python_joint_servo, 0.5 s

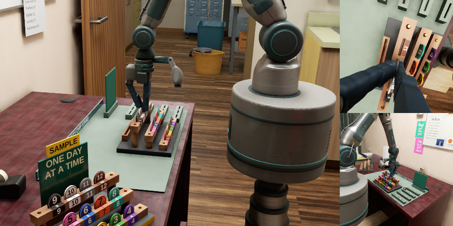R joints -15 33 123 0 24 -84, 460 113 113, 0 0 -100, -99 -16 0, 2. Torso joints 194. Base. Camera -34 1436 616, 27 -90 -35, -95 -30 3
arm.servo_j([-0.259, 0.574, 2.150, -0.003, 0.413, -1.472])
arm.gripper.move(0.002)
torso.move(0.194)
base.move(0.000, 0.000, 0.000)

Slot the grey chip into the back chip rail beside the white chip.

arm.servo_j([-0.259, 0.575, 2.149, -0.004, 0.414, -1.471])
arm.gripper.move(0.013)
